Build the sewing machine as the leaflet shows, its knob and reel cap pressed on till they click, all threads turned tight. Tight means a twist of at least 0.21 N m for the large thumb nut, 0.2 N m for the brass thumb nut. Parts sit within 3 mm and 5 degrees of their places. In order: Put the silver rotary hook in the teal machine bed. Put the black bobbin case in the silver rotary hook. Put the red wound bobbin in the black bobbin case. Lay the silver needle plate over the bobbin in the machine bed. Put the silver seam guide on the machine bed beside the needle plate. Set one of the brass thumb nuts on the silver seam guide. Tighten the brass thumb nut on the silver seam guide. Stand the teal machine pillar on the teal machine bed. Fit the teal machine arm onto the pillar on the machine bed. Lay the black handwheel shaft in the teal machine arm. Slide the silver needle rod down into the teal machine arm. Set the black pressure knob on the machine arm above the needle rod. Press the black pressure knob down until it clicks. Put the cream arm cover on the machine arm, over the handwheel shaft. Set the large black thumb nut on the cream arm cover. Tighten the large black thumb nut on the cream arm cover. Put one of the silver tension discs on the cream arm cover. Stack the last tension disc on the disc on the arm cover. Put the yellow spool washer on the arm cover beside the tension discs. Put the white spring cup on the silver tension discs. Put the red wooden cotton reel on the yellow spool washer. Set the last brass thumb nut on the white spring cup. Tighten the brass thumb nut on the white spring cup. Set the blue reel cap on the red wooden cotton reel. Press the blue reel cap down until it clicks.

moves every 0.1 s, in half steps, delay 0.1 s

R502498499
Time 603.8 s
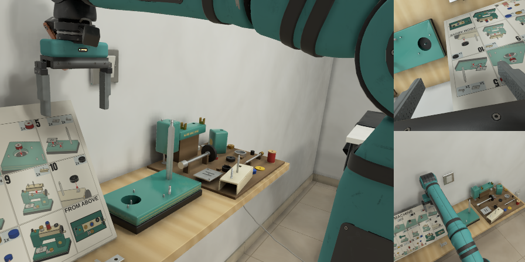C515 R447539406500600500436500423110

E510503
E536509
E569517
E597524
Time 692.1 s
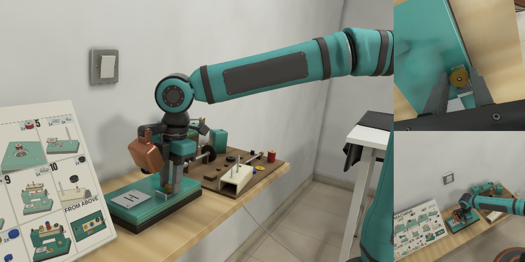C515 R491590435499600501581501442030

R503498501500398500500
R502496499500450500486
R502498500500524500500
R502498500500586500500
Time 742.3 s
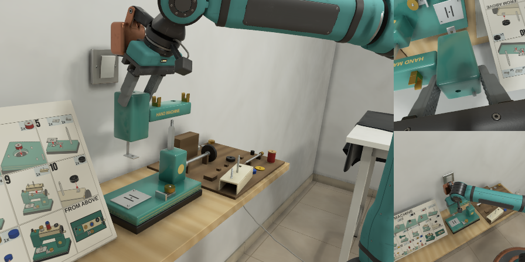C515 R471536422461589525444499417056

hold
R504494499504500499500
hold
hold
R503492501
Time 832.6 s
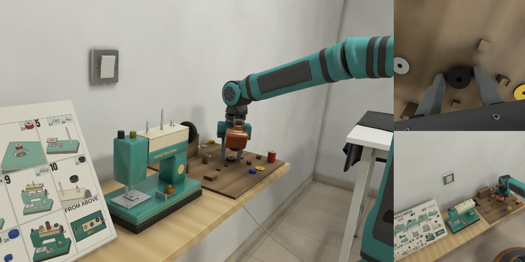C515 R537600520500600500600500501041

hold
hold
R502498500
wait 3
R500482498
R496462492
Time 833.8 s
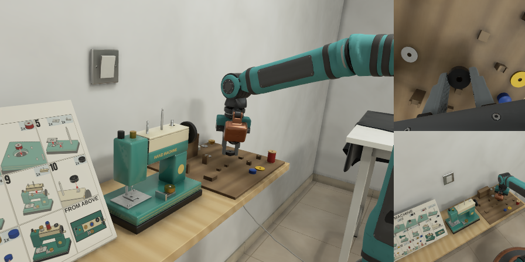C515 R534592517500600500600500501031

R433410407500496500500
R430412403500494500500
R430414400
R429416400498494502500
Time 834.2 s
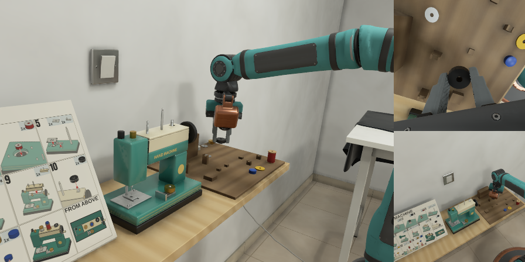C515 R522576502500600501600499504031

R428416399498494502500
R428416399
R427416400498494500500
R428414399
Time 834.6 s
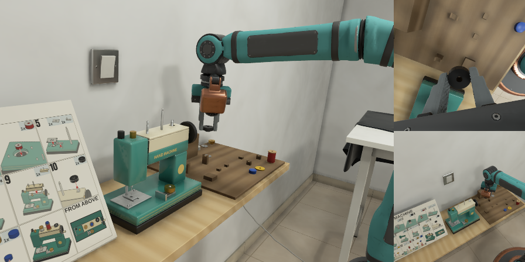C515 R510562485500600501600500506031

R429416399498494500500
R429418400
R430422402500494502500
R434430408
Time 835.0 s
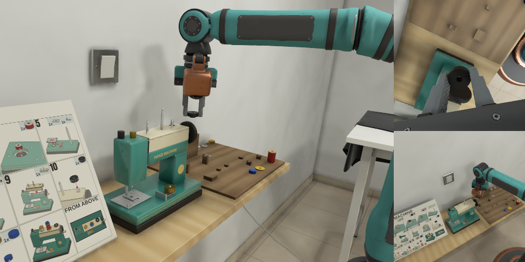C515 R499549469500600500600499509031

R445448423
R458468441
R478484465
R490494483
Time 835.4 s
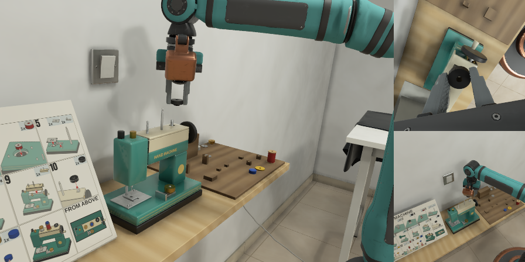C515 R490541458500600501599500511031

hold
hold
hold
hold
hold
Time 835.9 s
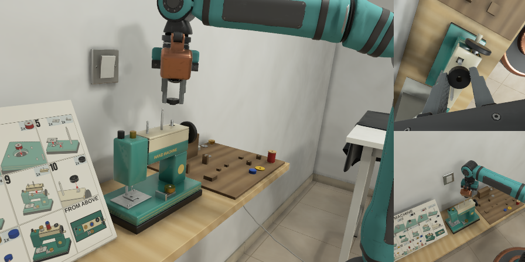C515 R489541456500600500599500511031

R504498502
hold
hold
R504496500
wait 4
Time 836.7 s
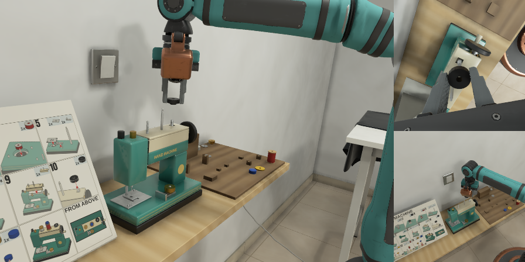C515 R489541456500600500599500511031

hold
R502510500
R502524500
R504538500
R504544498
R504540498
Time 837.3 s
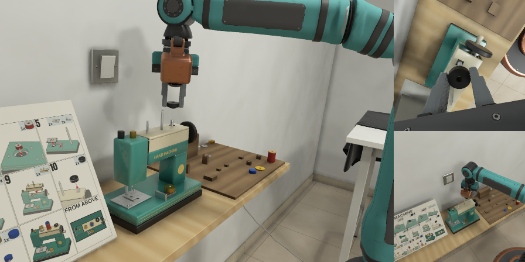C515 R489545456500600500599500511031

R502534498
R502524500
R502518500
R502516500
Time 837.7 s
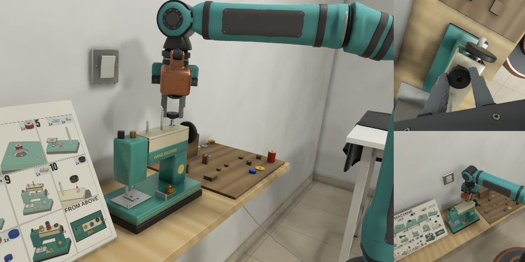C515 R489550456500600500599500511031

R504514500
R504510500
hold
hold
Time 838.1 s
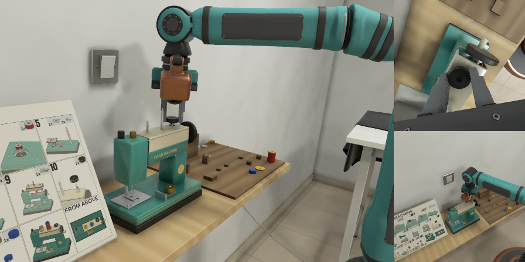C515 R489553456500600500599500511031

hold
R502500500500546500500
R502500500500592500500
R502500500500630500500
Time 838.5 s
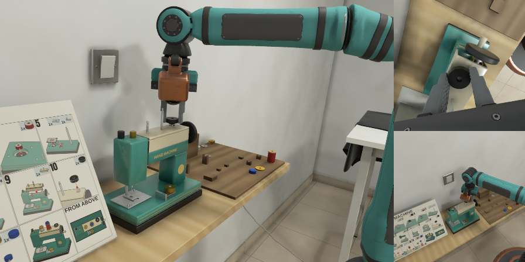C515 R489553456500600500600500499031

R502500500500642500500
R502500501500648500500
R503500501500648500500
R503500500500650500500
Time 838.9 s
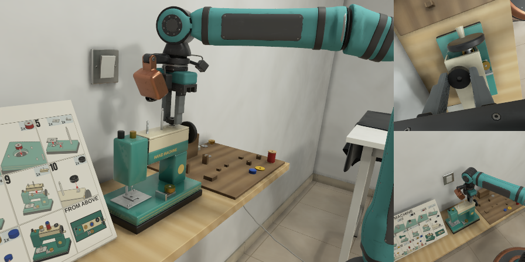C515 R489553456500600500562500422031

R503500500500650500500
R504500500500650500500
R504500501500650500500
R504500500500650500500
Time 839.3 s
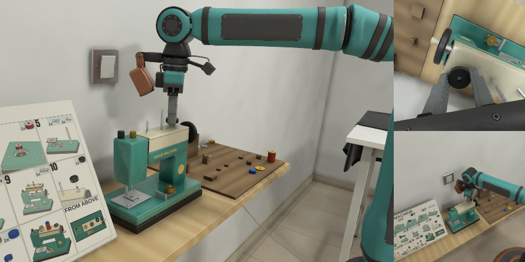C515 R489553456500600500494500400031

R504500499500650500500
R504500500500650500500
R503500501500650500500
R503500500500650500500
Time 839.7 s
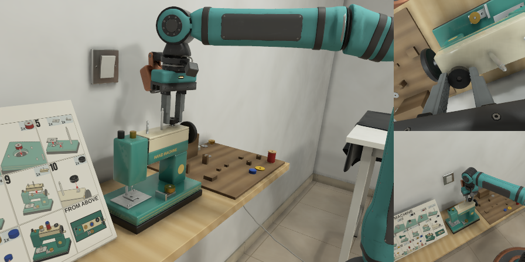C515 R489553456500600500422500438031

R503500499500650500500
R503500499500648500500
R502500500500648500500
R502500500500648500500
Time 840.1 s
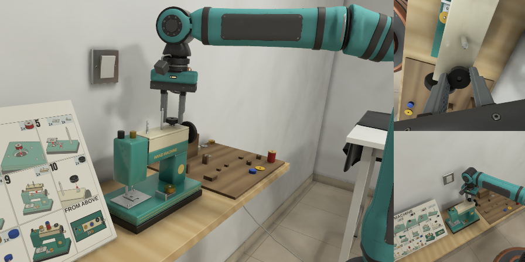C515 R489553456500600500401500517031

R502500499500642500500
R503500501500602500500
R503500500500558500500
hold
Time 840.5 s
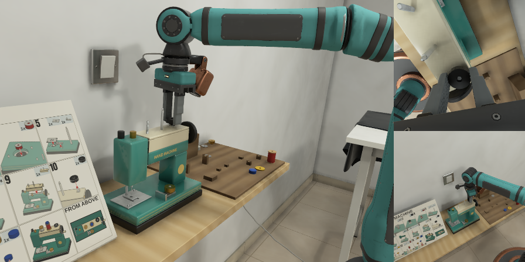C515 R489554456500600500438500579031

hold
hold
hold
R503500500500452500510
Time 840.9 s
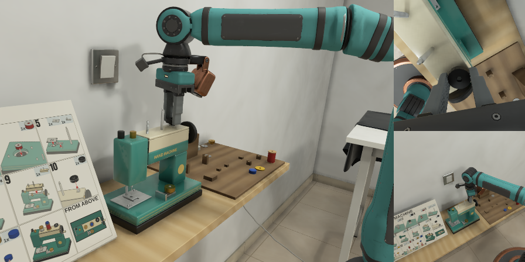C515 R489554456500600500441500581031

R503500500500406500505
R503498500500370500500
R503498500500356500500
R502496499501354502500
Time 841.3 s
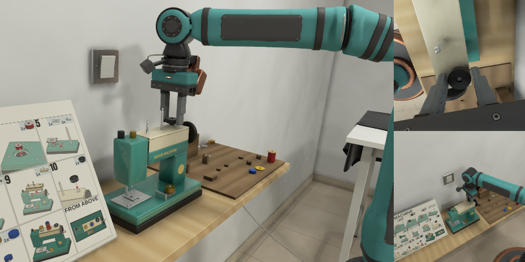C515 R489554456500600500406500533036

R502498499501352502500
R502498500500352502500
R504498500500352500500
R504498501500352500500
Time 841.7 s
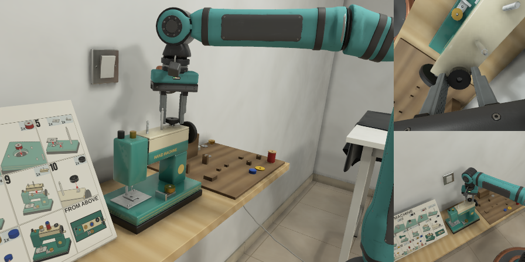C515 R489554456500600500412500452036

R503496499500352500500
R503496500499352502500
R503496500498352501500
R503498501498352501500
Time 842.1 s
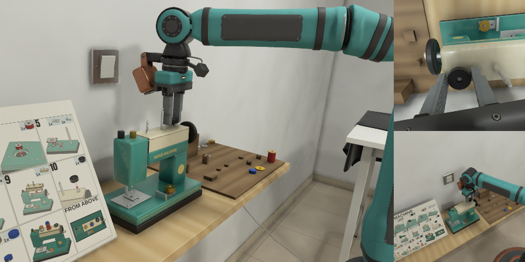C515 R489554456500600500466500406036

R502498500500352500500
R502498500500352500500
R502498500500350500500
R502498501500350500500
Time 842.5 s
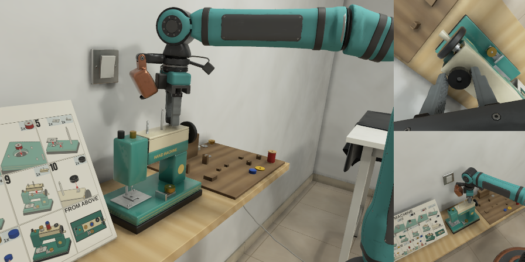C515 R489554456500600500547500412036

R503498499500352500500
R503498500500352500500
R503496501500360500500
R503496501500398500500
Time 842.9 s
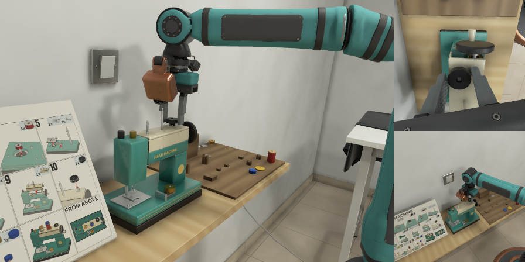C515 R489554456500600500599500486036

R502498500500450500488
R502498500500524500500
R502498498500586500500
R502498500500626500500
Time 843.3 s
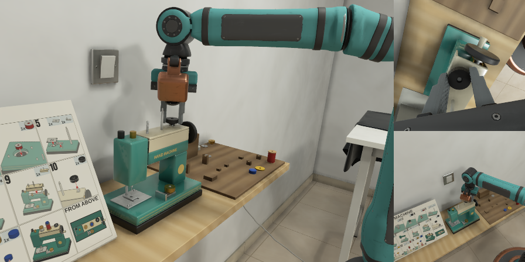C515 R489554456500600500600500491031

R502498500500642500500
R502498499500646500500
R502498499500648500490
R503498500500648500500
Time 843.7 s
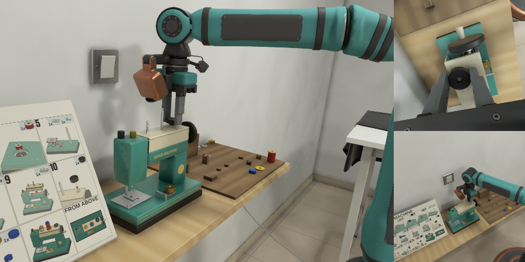C515 R489554456500600500562500422031

R503498500500648500500
R503498499500648500500
R502498500500650500500
R502498500500650500500
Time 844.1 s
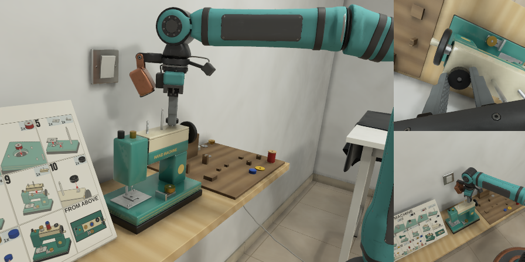C515 R489554456500600500494500400031

R502498500500648500500
R503498501500648500500
R503498501500648500500
R501498501500648500500
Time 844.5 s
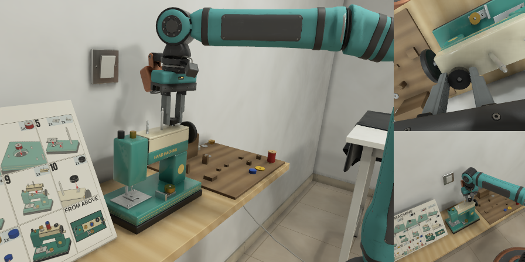C515 R489554456500600500416500447031

R502498501500648500500
R502498501500648500500
R502498500502650500500
R502498502502650500500
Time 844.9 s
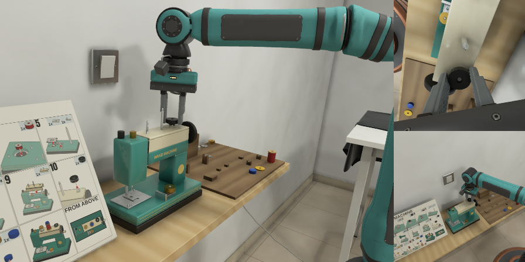C515 R489554456500600500404500527031

R502498501500642500500
R503498501500602500500
hold
hold
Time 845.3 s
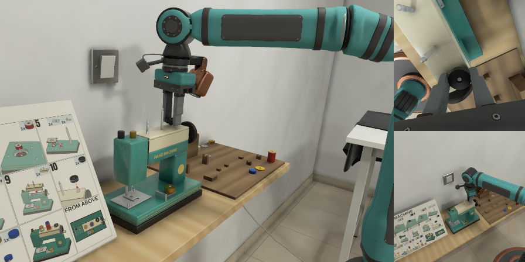C515 R489554456500600500439500579031

hold
hold
hold
R504498501500454500510
R504498501500408500505
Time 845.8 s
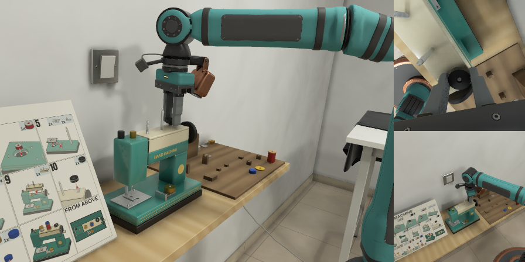C515 R489554456500600500440500580031

R504498501500370500500
R503498500501358501500
R502498499501354502500
R502498499501352502500
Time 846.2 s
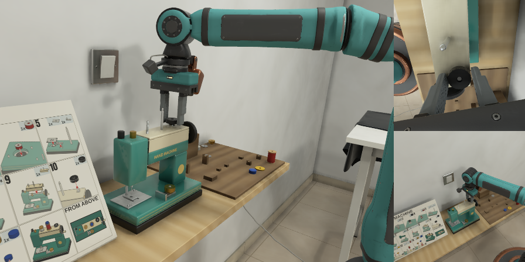C515 R489554456500600500406500533036

R502498500500352500500
R502498500500352500500
R502498501500352500500
R503496499499352502500
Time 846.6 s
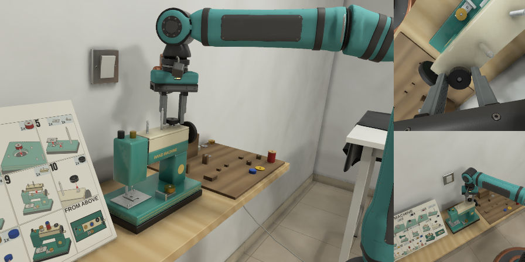C515 R489554456500600500417500444036

R503496500499352502500
R503496500498352501500
R503498501500352500500
R502498500500352500500
